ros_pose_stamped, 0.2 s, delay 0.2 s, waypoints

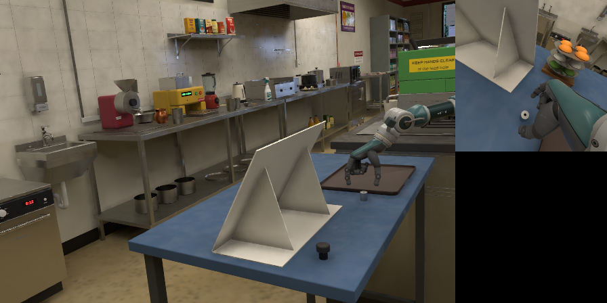R 426 -218 61, -6 35 -94, 99 16 0, 45, tips 15 6 124, 15 87 125, 7 43 74, -10 40 66, -22 39 60. Base. Camera 63 1018 440, 56 -80 -20, -83 -55 -9
pose: {position: {x: 0.4262, y: -0.2182, z: 0.0608}, orientation: {x: -0.637, y: -0.750, z: -0.116, w: 0.135}}
gripper: {position: 0.0447}
thumb: {thumb_x: 0.0145, thumb_y: 0.0056, thumb_z: 0.1241}
index: {index_x: 0.0150, index_y: 0.0874, index_z: 0.1254}
middle: {middle_x: 0.0066, middle_y: 0.0432, middle_z: 0.0737}
ring: {ring_x: -0.0101, ring_y: 0.0399, ring_z: 0.0661}
little: {little_x: -0.0218, little_y: 0.0387, little_z: 0.0596}
base: {forward: 0.0000, left: 0.0000, turn_left: 0.000}

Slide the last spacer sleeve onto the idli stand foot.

pose: {position: {x: 0.4230, y: -0.2176, z: 0.0564}, orientation: {x: -0.637, y: -0.750, z: -0.115, w: 0.136}}
gripper: {position: 0.0444}
thumb: {thumb_x: 0.0145, thumb_y: 0.0057, thumb_z: 0.1242}
index: {index_x: 0.0151, index_y: 0.0868, index_z: 0.1254}
middle: {middle_x: 0.0066, middle_y: 0.0432, middle_z: 0.0735}
ring: {ring_x: -0.0102, ring_y: 0.0398, ring_z: 0.0660}
little: {little_x: -0.0211, little_y: 0.0395, little_z: 0.0587}
base: {forward: 0.0003, left: -0.0005, turn_left: 0.001}
